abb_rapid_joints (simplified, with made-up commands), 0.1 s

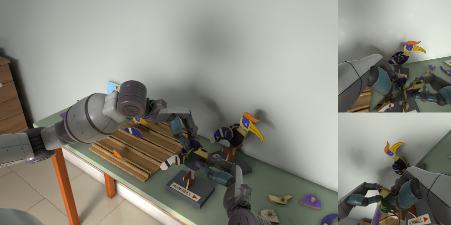R joints 39 31 -3 117 81 -43 57, 696 -136 137, 9 100 -1, 99 -9 -14, 1, tips 22 44 153, 34 63 155, 9 68 154. L joints 84 27 -47 118 38 -84 75, 724 -66 164, 4 -51 -86, -100 -3 -3, 0, tips 21 -47 153, 34 -67 155, 8 -68 155. Torso joints 347. Base. Camera 114 -422 697, 70 51 -51, 59 -80 1
T_ROB_R: MoveAbsJ [39.2,30.7,-3.5,117.4,80.9,-43.4,56.9], v10, fine, tool0;
T_ROB_R: g_MoveTo 1.0;
T_ROB_R: Set_thumb [21.5,44.1,153.2];
T_ROB_R: Set_index [33.6,63.4,154.6];
T_ROB_R: Set_middle [8.8,67.6,154.2];
T_ROB_L: MoveAbsJ [84.1,26.8,-46.6,118.5,37.6,-84.1,75.3], v10, fine, tool0;
T_ROB_L: g_MoveTo 0.0;
T_ROB_L: Set_thumb [20.5,-47.3,153.1];
T_ROB_L: Set_index [33.9,-66.9,154.7];
T_ROB_L: Set_middle [8.0,-67.9,154.8];
Set_torso [347.0];
Set_base [0.0,0.0,0.0];

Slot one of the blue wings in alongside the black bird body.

T_ROB_R: MoveAbsJ [39.2,30.7,-3.6,117.5,80.6,-43.4,57.1], v10, fine, tool0;
T_ROB_R: g_MoveTo 0.0;
T_ROB_R: Set_thumb [24.3,60.2,148.2];
T_ROB_R: Set_index [31.1,53.7,150.7];
T_ROB_R: Set_middle [8.1,61.7,151.3];
T_ROB_L: MoveAbsJ [87.3,25.4,-49.1,117.9,36.4,-89.3,74.8], v150, fine, tool0;
T_ROB_L: Set_thumb [26.3,-77.2,140.2];
T_ROB_L: Set_index [30.5,-52.3,148.6];
T_ROB_L: Set_middle [7.4,-53.1,147.5];
Set_base [-0.1,0.0,0.0];
